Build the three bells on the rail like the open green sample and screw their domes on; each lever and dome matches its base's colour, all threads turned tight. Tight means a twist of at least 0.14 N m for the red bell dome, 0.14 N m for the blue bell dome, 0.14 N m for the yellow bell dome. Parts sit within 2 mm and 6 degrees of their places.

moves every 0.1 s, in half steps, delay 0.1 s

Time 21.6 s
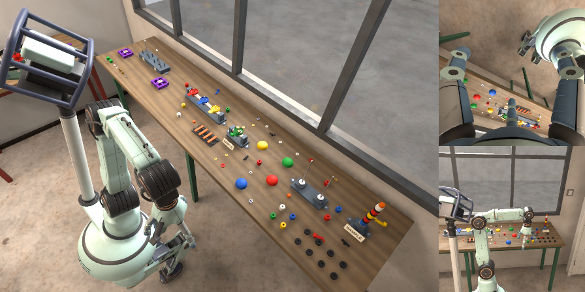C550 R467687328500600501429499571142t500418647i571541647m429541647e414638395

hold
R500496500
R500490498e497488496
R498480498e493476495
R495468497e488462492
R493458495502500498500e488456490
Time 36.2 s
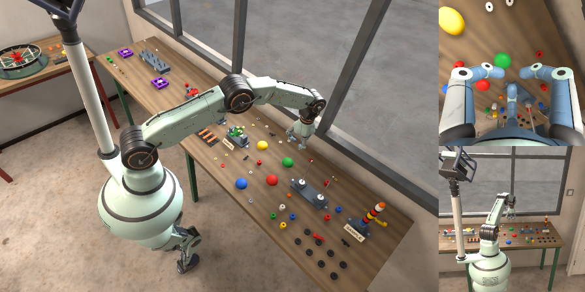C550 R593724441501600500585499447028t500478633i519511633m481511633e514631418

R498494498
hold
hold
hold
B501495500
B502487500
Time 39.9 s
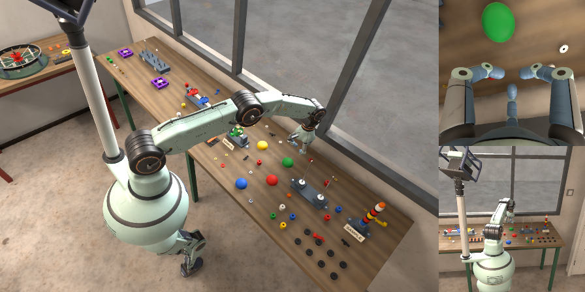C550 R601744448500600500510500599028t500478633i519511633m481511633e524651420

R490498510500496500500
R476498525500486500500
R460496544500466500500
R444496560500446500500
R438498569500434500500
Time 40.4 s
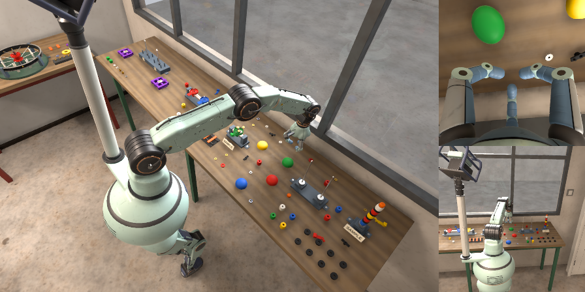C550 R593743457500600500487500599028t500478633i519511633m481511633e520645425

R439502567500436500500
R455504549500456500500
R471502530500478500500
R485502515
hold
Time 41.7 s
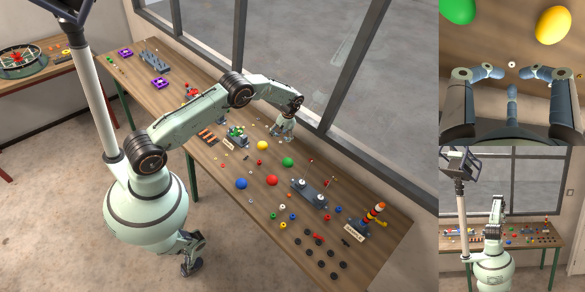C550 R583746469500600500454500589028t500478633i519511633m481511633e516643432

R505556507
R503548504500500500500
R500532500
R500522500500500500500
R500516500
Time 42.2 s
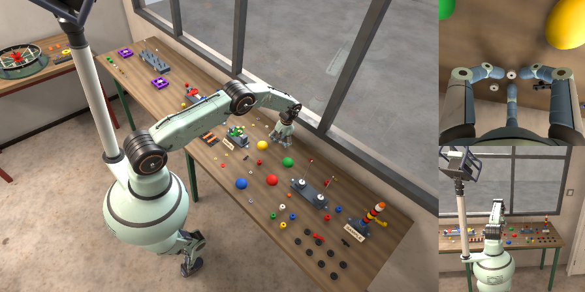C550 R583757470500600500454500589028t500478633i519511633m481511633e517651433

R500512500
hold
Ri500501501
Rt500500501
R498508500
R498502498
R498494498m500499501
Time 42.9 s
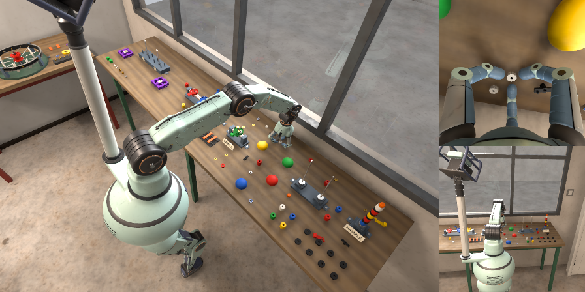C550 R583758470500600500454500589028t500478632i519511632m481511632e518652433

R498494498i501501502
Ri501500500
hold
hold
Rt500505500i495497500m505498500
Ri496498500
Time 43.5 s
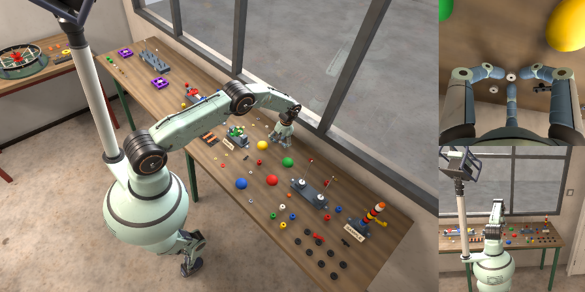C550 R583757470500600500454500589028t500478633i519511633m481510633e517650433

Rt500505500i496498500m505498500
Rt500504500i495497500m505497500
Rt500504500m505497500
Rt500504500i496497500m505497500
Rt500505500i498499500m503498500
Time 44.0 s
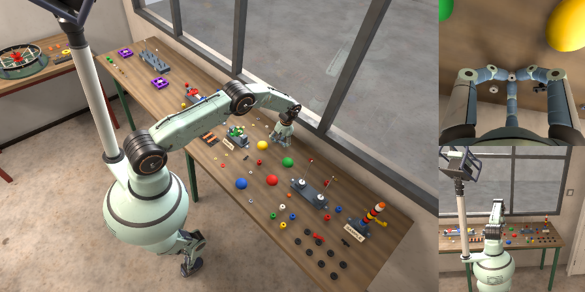C550 R583757470500600500454500589013t500485633i513507633m488507633e517650433

R500500500t500501498i497498497m503498497
Rt500502497i495497496m505497495
hold
R500498500m503498498
R500492500
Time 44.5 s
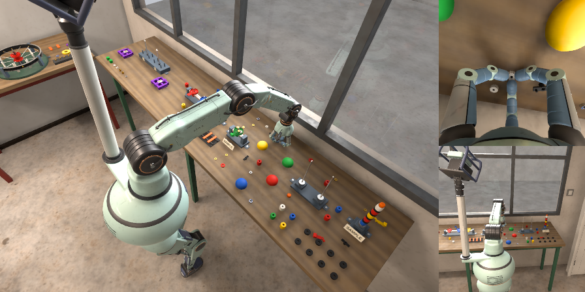C550 R583757470500600500454500589011t500485632i512507632m490506632e517650433

R500482500i497498498m501499499
R500472500t500502499
R500470500
R500472500i498498498
R500480500
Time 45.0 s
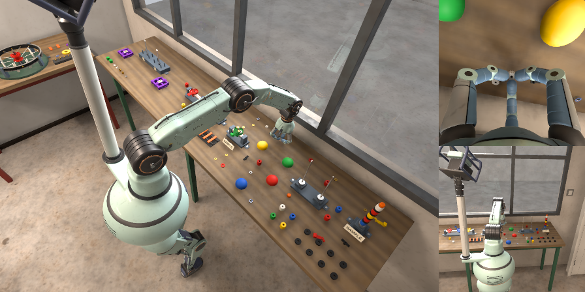C550 R583751470500600500454500589011t500486632i512507632m490506632e517646432

hold
hold
hold
R489490506
R474480513500498500500
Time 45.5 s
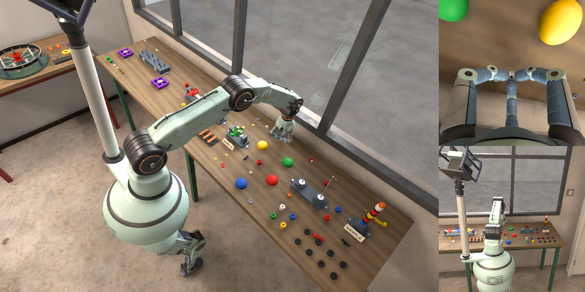C550 R583749470500600500454500589011t500486632i512507632m490506632e516645432

R448472528500494500500
R425468543500490500500
R406464553500484500500
R395462559500480502500
R391462560498478502500
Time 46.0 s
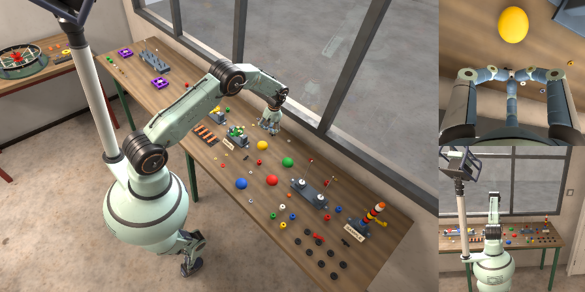C550 R564741480500600500445500584011t500486632i512507632m490506632e507631436

R391464560498478500500
R392468562500478500500t500503498i497497498
R392472562500478502500i498497498m501499500
R390478562500478502500
R390482562500478502500t500502498
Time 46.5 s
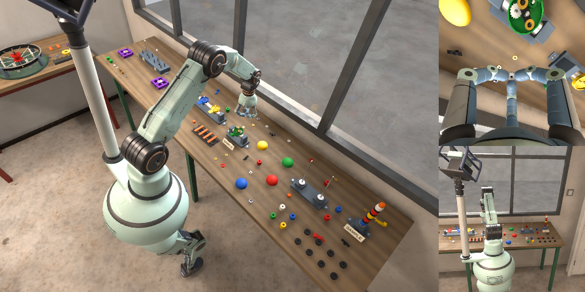C550 R532731499501600500428500569011t500486632i512506632m489506633e488616444

R390486562500480502500
R392488562500480502500
R397496556500482502500
R410504550500488502500
R441514534500494500500
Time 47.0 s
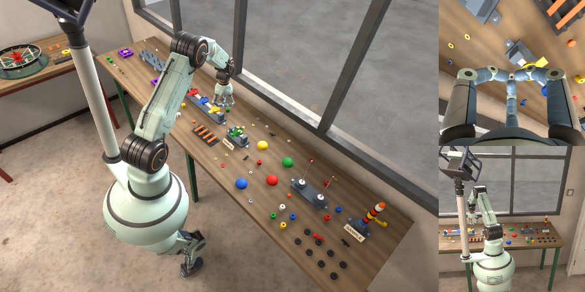C550 R504729514500600500417500556011t500486632i512506632m489506633e474614452

R467520519
R485514507500498502500i498499499m503499498
hold
R502500500
hold
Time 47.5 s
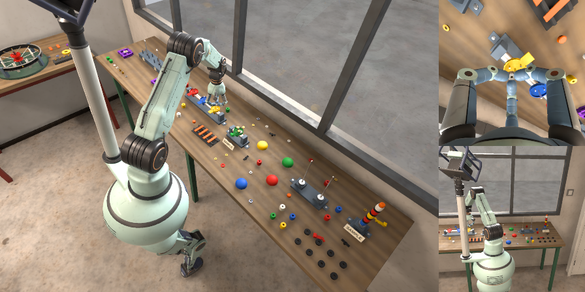C550 R499732517500600500416500555011t500486631i512506632m489506633e472615454

hold
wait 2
R505508503
R507516505
R505514503t500501500i497499499m503498498
hold
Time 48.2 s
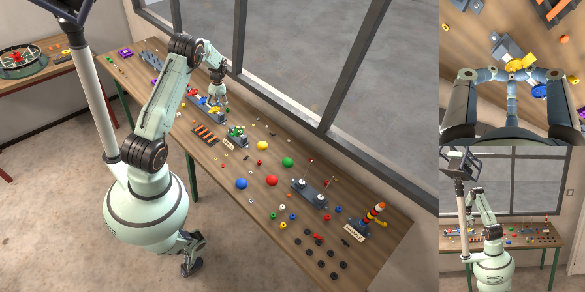C550 R500734517499600500416500555011t500486631i512506632m489506633e473617455

hold
hold
hold
R500506502
R500514500502500498500
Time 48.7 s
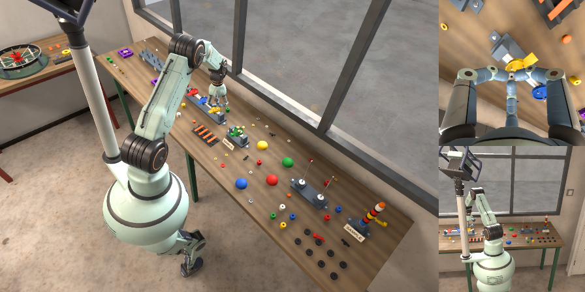C550 R500734517500600500416500555011t500486632i512506632m489506633e473618455

R500516500
R500516500
R500516500
R500516500
R500514500
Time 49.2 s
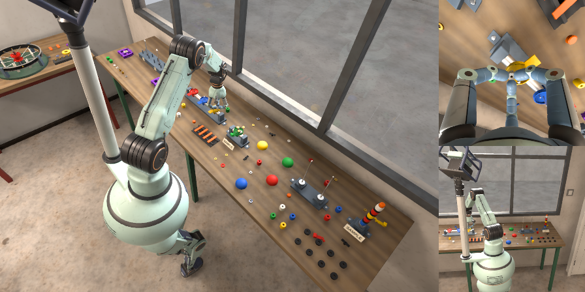C550 R500739517501600501416500555011t500486632i512506632m489506633e474620456

R500512500
R500508500
Ri497500498
hold
hold
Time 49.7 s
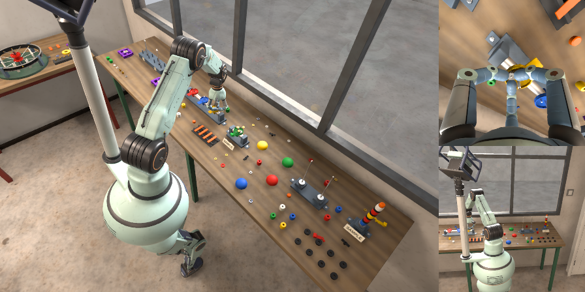C550 R500741517501600500416500555011t500486632i512507632m489506633e474621457

Rt500501500i499499500m501499499
Rt500501500i500499500m501500500
Rt500498500i502500500m498501500
Rt500495500i504502500m496502500
Rt500494500i505503500m493504500
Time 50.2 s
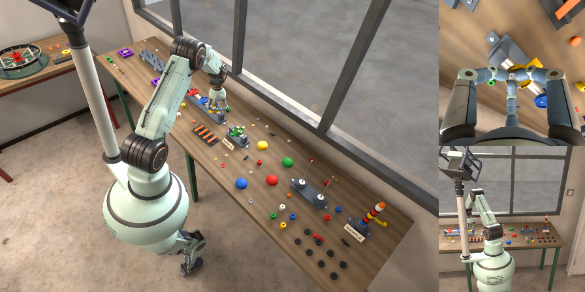C550 R500741517501600501416500555012t500485632i512507632m489506633e474621457

Rt500496500
hold
hold
R500494500
R500484500
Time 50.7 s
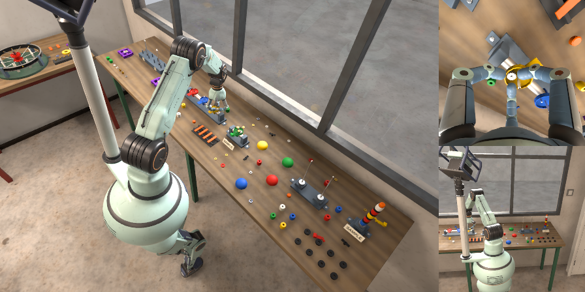C550 R500741517501600500416500555024t500480632i517509633m482510633e474620457

R500470500
R500458498
R500454498
R500460500
R498474500
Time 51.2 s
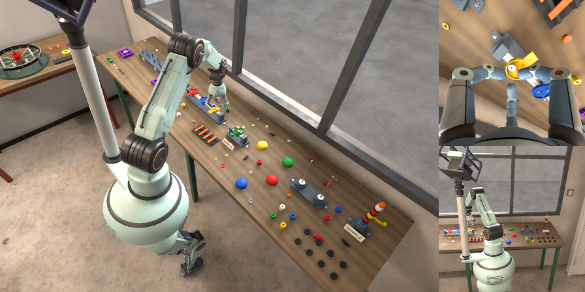C550 R500731517501600501416500555024t500480632i517510633m482510633e472615453

hold
R500498500
hold
hold
R513500493t500498500i502501500m499501500
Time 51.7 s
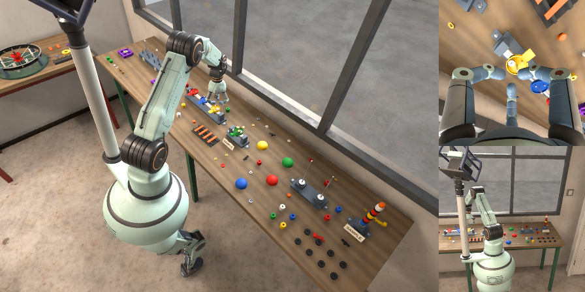C550 R500729517501600501416500555024t500480632i517510633m482510633e472614453

R530500486
R554500473
R574500463500498500500i501501500
R593502454500496500500
R604508449500494500500
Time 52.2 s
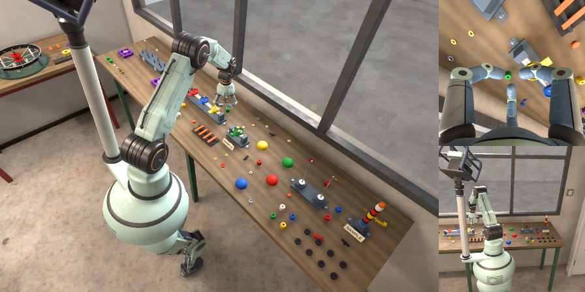C550 R513729511500600501416500554027t500478632i519511633m481511633e477614450

R606510449500494498500
R608510449500494498500
R608512449500492498500
R608516447498492498500
R608518447500494498500
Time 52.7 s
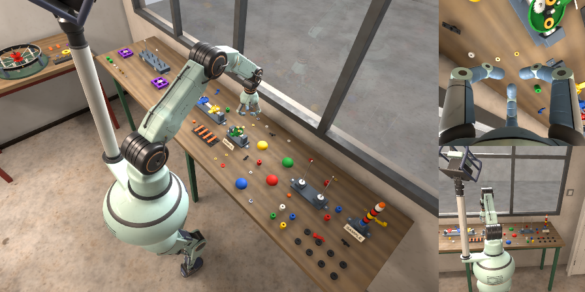C550 R542732497500600501412500548027t500478632i519511633m481511633e492619444

R606518447500494500500
R606520447500494500500
R606522449500494498500
R606524449500494498500
R604526449500494498500
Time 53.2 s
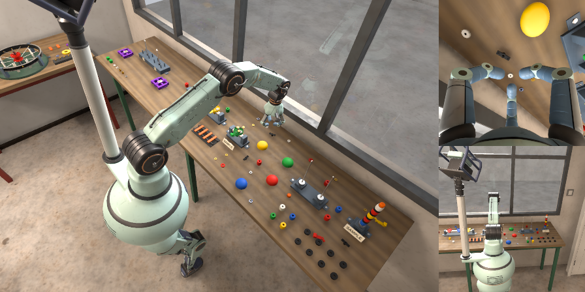C550 R574738481500600500410500543027t500478632i519511633m481511633e510637437

R593524454500494498500
R580520460
R560514472
R537510483
R517504493
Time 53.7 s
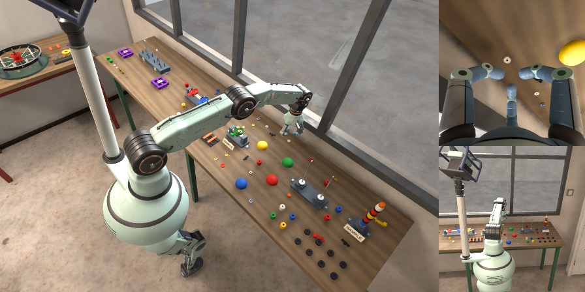C550 R593743472500600500408500540027t500478632i519511633m481511633e519657432

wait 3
R500500500
hold
hold
R500512500
R502526502
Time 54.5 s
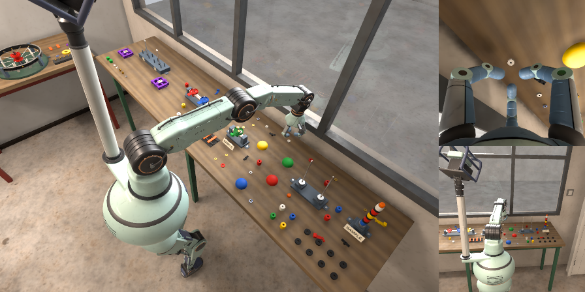C550 R594743471500600500408500540027t500478632i519511633m481511633e520657431

R502546502
R502556502
R502552502
R502540500
R500528500
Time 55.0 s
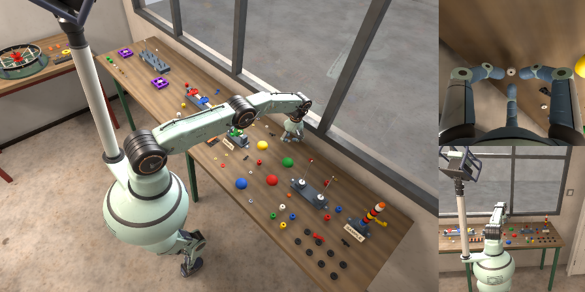C550 R594754472500600500408500540027t500478632i519511633m481511633e520668432

R500518500
R500510502
hold
Rm499500500
Ri500500501
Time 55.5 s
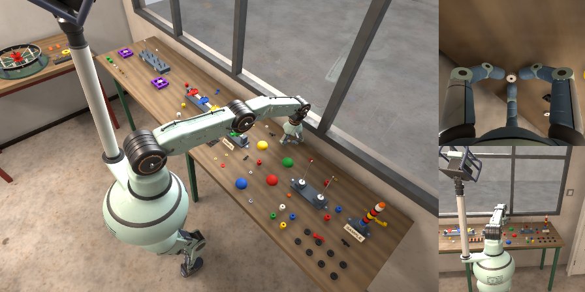C550 R594758472501600500408500540027t500478632i519511632m482511632e520672432

R500504500
R500498500t500500501m498501501
R500494500
R500494500m499500500
hold
Rm501500500
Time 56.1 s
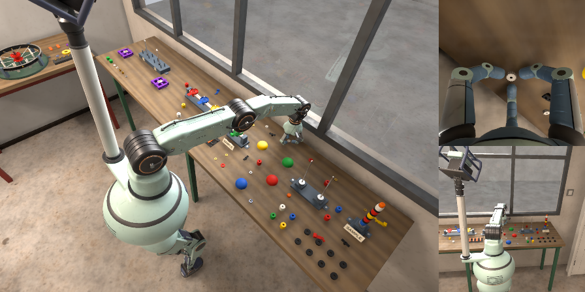C550 R594757472500600500408500540028t500478633i519511633m481511633e520670432

hold
Rt500505500i495497500m504498500
Rm504497500
Rt500505500m504497500
Rt500504500i495497500m504497500
Rt500504500i495497500m505498500
Rt500504500i495497500m505498500
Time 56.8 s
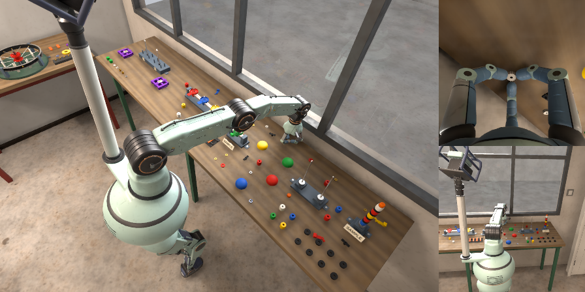C550 R594757472500600500408500540017t500484633i514508633m485508633e520670432

Rt500505500i495497500m505498500
Rt500501498i498499498m502499498
Rt500502497i495497495m504497496
R500502500
Rt500503498i496498497
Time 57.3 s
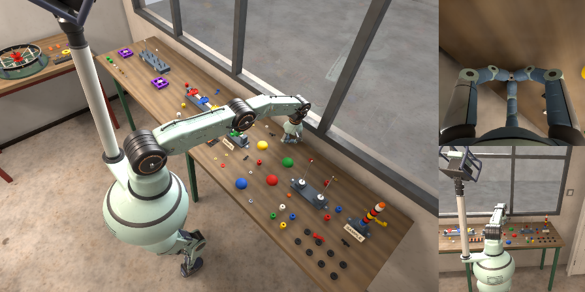C550 R594757472501600500408500540011t500486633i510506632m488507632e520670432

R500496500i497498498
R500488500
R500476500t500502498i498499499m503498498
R500468500
R500468500
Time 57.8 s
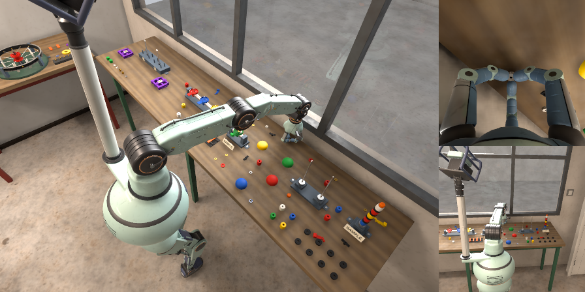C550 R594753472501600500408500540011t500486632i510506632m488507632e520666432

R500476498t500502499
hold
R500496500
hold
hold
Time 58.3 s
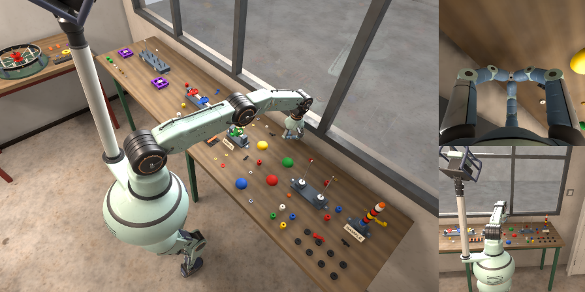C550 R594749472501600500408500540011t500486632i510506632m488507632e520663432

R487496507
R472488515
R453478529
R434476539
R416472549500502500500
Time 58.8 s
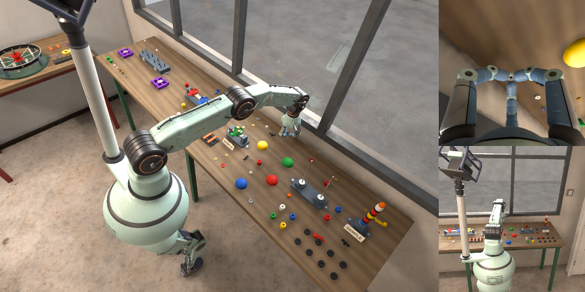C550 R589747475501600500408500540011t500486632i510506632m488507632e518654434

R405470555500504502500
R399470558500506502500
R397472558500506502500i499499499
R399472558500506502500m503497498
R399474558498506502500i498498498m503497497
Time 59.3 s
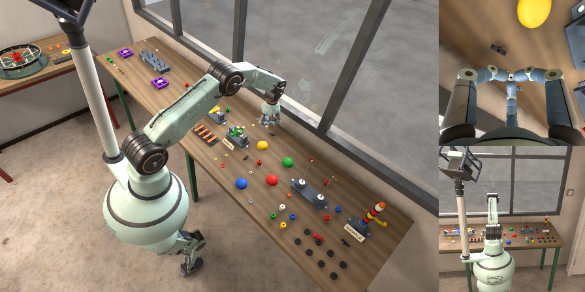C550 R563739490501600501410500544011t500486632i510506632m488507632e505633441

R400476560500506500500i498499499
R398478560500506500500i499499499
R399478558500506502500m502498498
R399478558
R397478558500504502500
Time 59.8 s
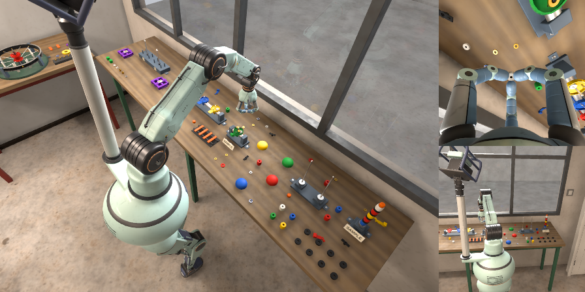C550 R536733506501600500413501549011t500486633i511506632m488506632e490622448

R396480561500506502500
R398486560500506502500
R397494558500506502500
R397502558500506500500
R399506558500504500500
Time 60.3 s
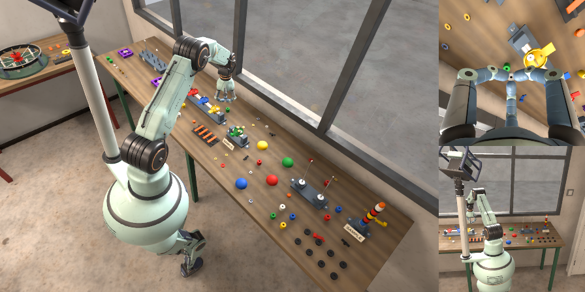C550 R508728522500600500415500553011t500486633i511506632m488506632e476619455

R407508555500502502500
R423508545500502502500
R447514531
R469514518
R487510509
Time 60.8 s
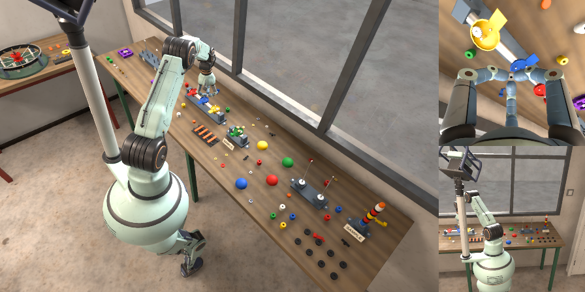C550 R485731535500600500417501556011t500486633i511506632m488506632e464624463

hold
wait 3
R500500500
hold
hold
R500514502
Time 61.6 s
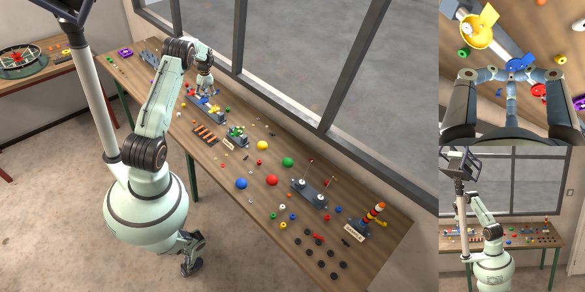C550 R484732536500600500417500555011t500486633i511506632m488506632e464625463

R501526504
R501528504
R500522502
R500518500
R500518500
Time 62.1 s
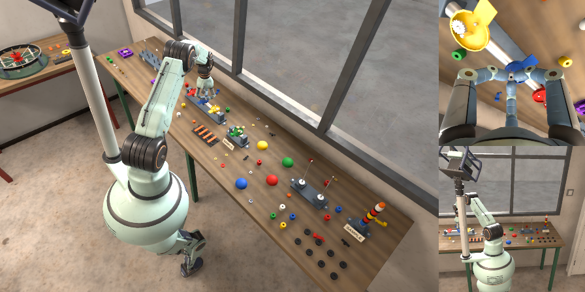C550 R484738536500600500417500555011t500486633i511506632m488506632e464628465

R500518500
R500516500
R500516500i497497498
Rt500503499i496499498m503498499
hold
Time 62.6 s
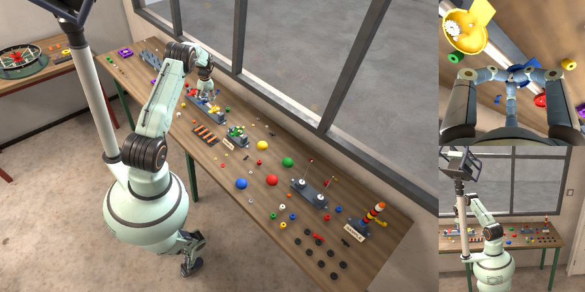C550 R484741536500600500417500556010t500486632i509504630m487506631e465630466

R500506500t500504498i499501501
Rm504498498
R500506500i501500502
hold
R502506502
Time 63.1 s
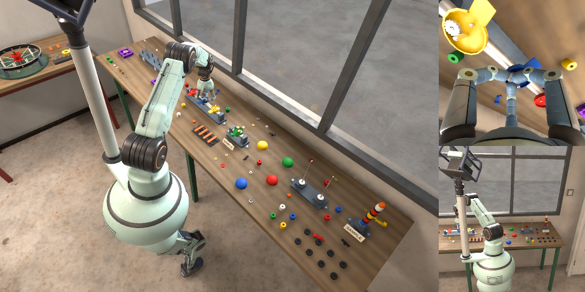C550 R484741536500600500417500555008t500486632i508504629m488506632e465630466

hold
R502506500
R502502500
hold
Rt500503498i500500501m503497498
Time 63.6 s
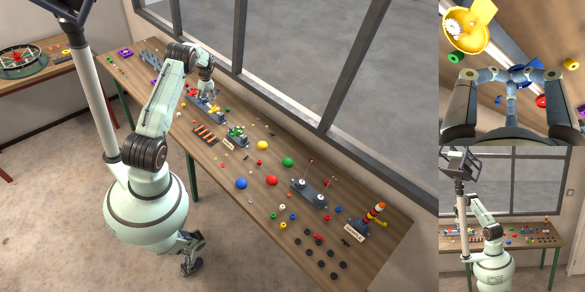C550 R485741537500600500417500555007t500488631i509504630m489505631e465631466

hold
Ri499500501
Rm504498498
hold
Rt500502499
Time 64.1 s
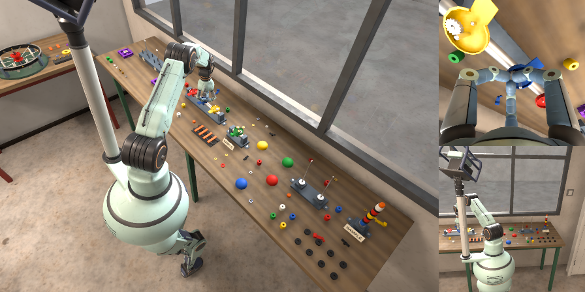C550 R485741537500600500417500555007t500488631i508504631m488505632e465631466

Ri499499500
Rm503499498
Rt500501499i499500500m501500499
Rt500499500i501501500m499501500
Rt500497500i503502500m497502500
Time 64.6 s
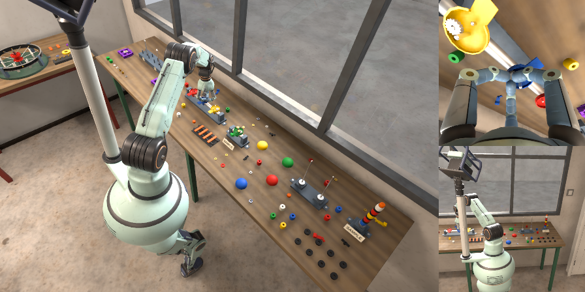C550 R485741537500600500417500555007t500488631i508504631m488505632e465631466

Rt500494500i505503500m495503500
Rt500494501i510506502m495504501
Rt500495501i510506502
hold
Ri504502501
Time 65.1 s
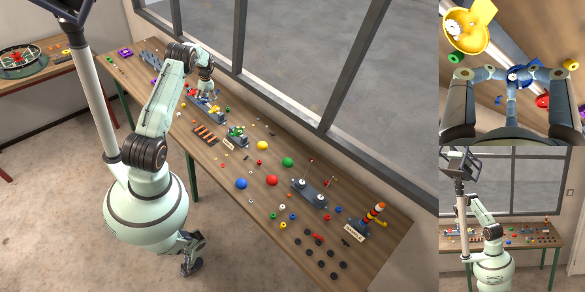C550 R485741536500600500417500555023t500481632i518510632m483509632e465631466

Ri500500501
R500498500m500501500
R500490500i498499500
R500480500
R500464500
R500452500
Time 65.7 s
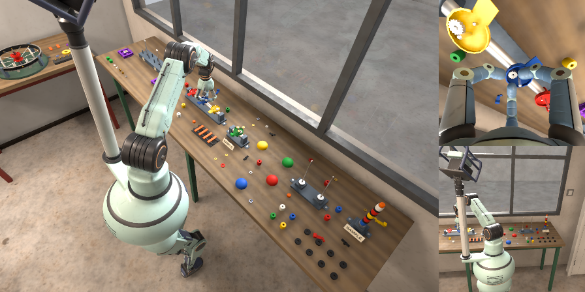C550 R485738536500600500417500555024t500480633i518510632m483510632e465628465

R500454500
R500464500
R498482500
hold
R500500500
